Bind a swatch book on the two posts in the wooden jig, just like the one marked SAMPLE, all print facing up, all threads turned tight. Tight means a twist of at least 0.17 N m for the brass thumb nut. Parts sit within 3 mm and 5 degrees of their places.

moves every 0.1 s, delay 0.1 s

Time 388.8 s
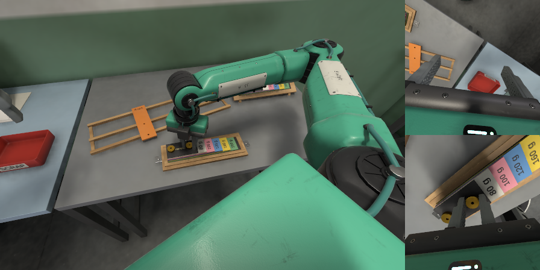C550 R492615336500600500590500456024e581559367 L416551294500600499418500443110e360518222

R501499499501550499500
R501499499500531499500
R501499499500511500500e498497500
R500499499500502500500
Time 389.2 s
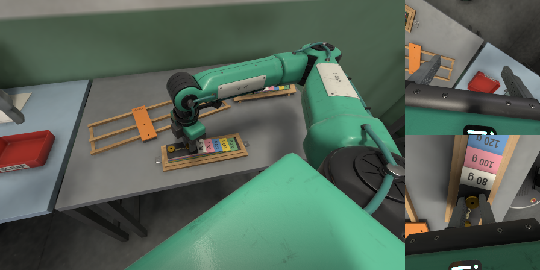C550 R492615336500600500559500419024e580560367 L416551294500600499418499443110e360518222

hold
R500499499500496500510
R500499499500477500500
R501499499500456500500
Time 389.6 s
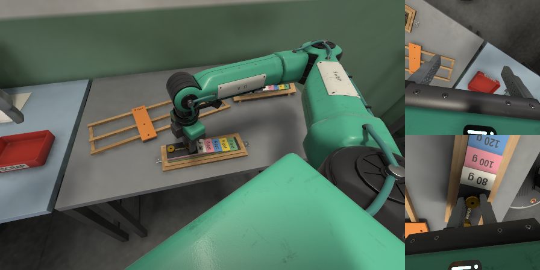C550 R492615336500600500570500429034e580559367 L416551294500600499418499443110e360518222

R501499500500447500500
R500499500500446500500
R500499499500446500500e498497501
R500499499500445500500
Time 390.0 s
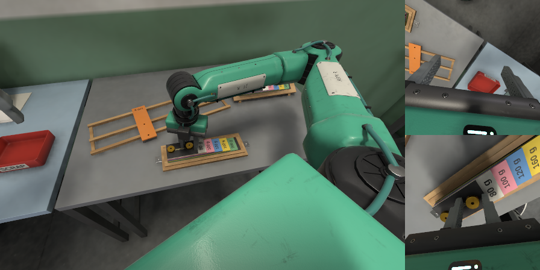C550 R492615336500600500600500503034e580558367 L416551294500600499418499443110e360517222

R500499499500445501500
R501499499499446501500e499497499
R501499499500446500500
R500499499500446500500
